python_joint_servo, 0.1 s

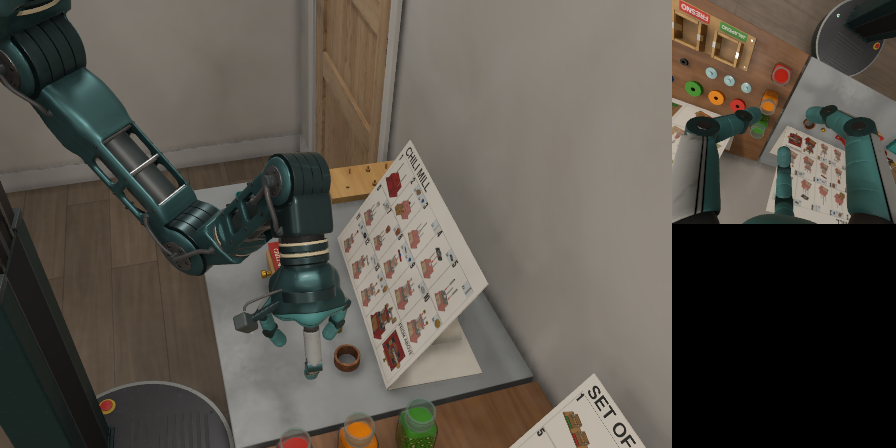R joints 43 42 101 -31 -112 -152, 399 -369 327, 0 0 -100, 2 100 0, 61, tips 0 -39 152, 33 19 153, -33 19 153. Torso joints 783. Base. Camera 312 -887 1025, 17 72 -67, 98 -20 3
arm.servo_j([0.746, 0.737, 1.770, -0.543, -1.947, -2.645])
arm.gripper.move(0.061)
arm.move_thumb(0.000, -0.039, 0.152)
arm.move_index(0.033, 0.019, 0.153)
arm.move_middle(-0.033, 0.019, 0.153)
torso.move(0.783)
base.move(0.000, 0.000, 0.000)

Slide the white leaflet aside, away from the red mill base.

arm.servo_j([0.742, 0.737, 1.773, -0.548, -1.950, -2.645])
arm.move_middle(-0.034, 0.020, 0.153)
base.move(0.036, 0.002, 0.101)
